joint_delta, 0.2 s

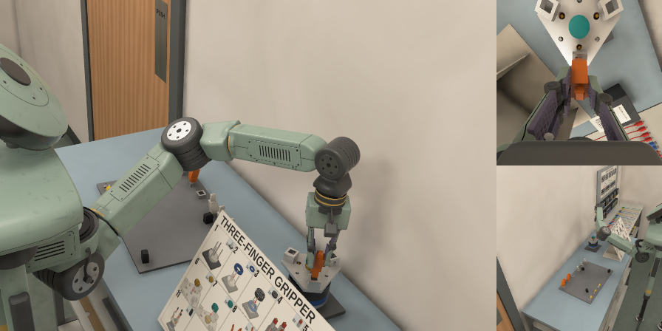R joints -21 117 79 83 64 103 57, 696 -229 205, 1 0 -100, 82 -57 1, 21. Torso joints 616. Base. Camera -15 -936 1014, 49 70 -52, 84 -53 9

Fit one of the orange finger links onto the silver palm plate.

R499499500501500499500489 B500500500
